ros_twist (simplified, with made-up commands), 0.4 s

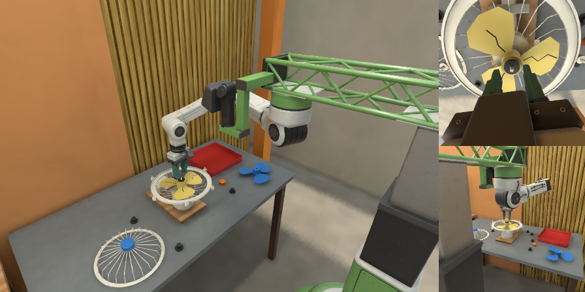R 719 214 209, 0 0 -100, 15 -99 0, 40. Base. Camera -92 765 873, 62 -62 -48, -71 -71 -1

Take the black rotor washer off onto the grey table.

twist: {linear: {x: 0.001, y: 0.001, z: -0.052}, angular: {x: 0.00, y: 0.00, z: 0.00}}
gripper: {position: 0.039}
cmd_vel: {linear: {x: 0.000, y: 0.000}, angular: {z: 0.000}}
